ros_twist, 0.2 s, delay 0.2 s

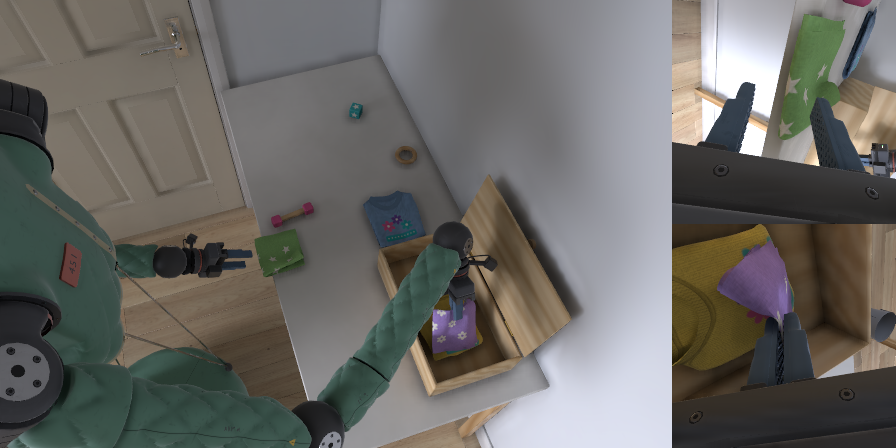R 863 -160 915, 0 -50 -86, 0 -86 50, 3. L 400 201 792, 88 0 -47, 47 0 88, 48. Base. Camera 451 -537 2155, 14 49 -86, 96 -29 -1

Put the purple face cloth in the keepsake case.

right_twist: {linear: {x: -0.001, y: 0.046, z: -0.039}, angular: {x: -0.14, y: -0.03, z: 0.00}}
right_gripper: {position: 0.005}
left_twist: {linear: {x: 0.000, y: 0.002, z: 0.000}, angular: {x: 0.00, y: 0.00, z: 0.00}}
left_gripper: {position: 0.048}
cmd_vel: {linear: {x: 0.000, y: 0.000}, angular: {z: 0.00}}
